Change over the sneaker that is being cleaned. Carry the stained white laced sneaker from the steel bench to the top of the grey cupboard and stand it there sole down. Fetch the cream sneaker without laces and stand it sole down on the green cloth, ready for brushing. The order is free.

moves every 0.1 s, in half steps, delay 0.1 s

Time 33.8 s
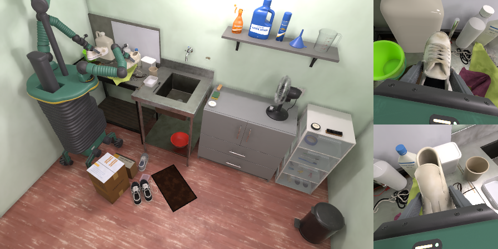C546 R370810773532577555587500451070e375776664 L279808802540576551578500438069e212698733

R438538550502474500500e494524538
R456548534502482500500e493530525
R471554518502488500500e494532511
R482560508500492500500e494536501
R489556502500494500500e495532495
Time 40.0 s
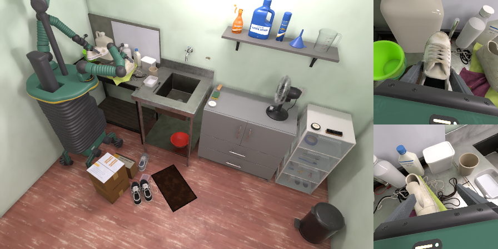C546 R373804758540577550577501436110e376770655 L279809802540576551578500438069e212698733

R559484455500538498500e497486493
R553486452498538498500e498486491
R549486451498538498500e501488496
R546486448500540500500e498470489
R543488444500540500500e494442480
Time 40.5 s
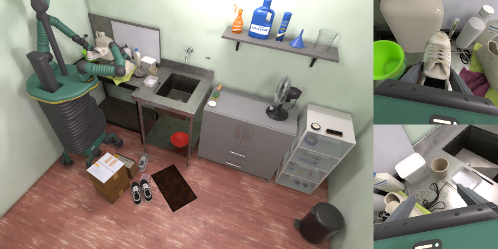C546 R387801746555577533551501414110e375765652 L279809802540576551578500438069e212698733

R537488441498538500500e492434480
R532486437498538500500e490438481
R528486436500538500500e485436483
R524488436500538500500e481432484
R520488435500538500500e482442488
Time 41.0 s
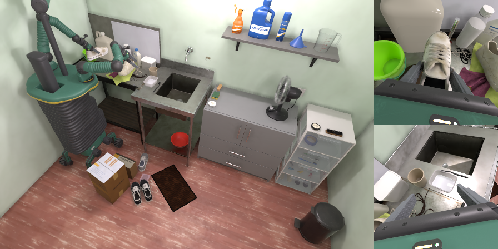C546 R396799730563577512518501402110e372748646 L279809802540576551578500438069e212698733

R515488432500538500500e480446490
R511488431498538500500e475438493
R507488430498538500500e473438492
R501490431500538500500e473446494
R496490432500538500500e473450494
